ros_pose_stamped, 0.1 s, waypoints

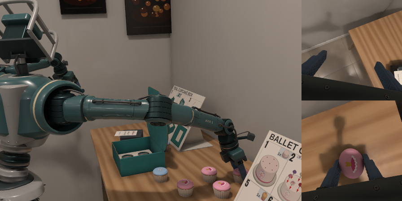R 561 -593 32, 28 -21 -94, -57 -82 1, 49. L 419 363 298, 43 19 -88, 42 -91 1, 110. Base. Camera -380 -1047 557, 70 68 -21, 69 -72 -5
right_pose: {position: {x: 0.5608, y: -0.5926, z: 0.0323}, orientation: {x: 0.940, y: -0.293, z: 0.165, w: 0.059}}
right_gripper: {position: 0.0488}
left_pose: {position: {x: 0.4190, y: 0.3631, z: 0.2976}, orientation: {x: -0.947, y: -0.208, z: -0.241, w: 0.050}}
left_gripper: {position: 0.1100}
base: {forward: 0.0000, left: 0.0000, turn_left: 0.000}

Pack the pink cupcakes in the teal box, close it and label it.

right_pose: {position: {x: 0.5590, y: -0.5911, z: 0.0580}, orientation: {x: 0.942, y: -0.289, z: 0.165, w: 0.055}}
right_gripper: {position: 0.0473}
left_pose: {position: {x: 0.4192, y: 0.3630, z: 0.2972}, orientation: {x: -0.947, y: -0.208, z: -0.241, w: 0.050}}
base: {forward: 0.0002, left: 0.0001, turn_left: 0.000}
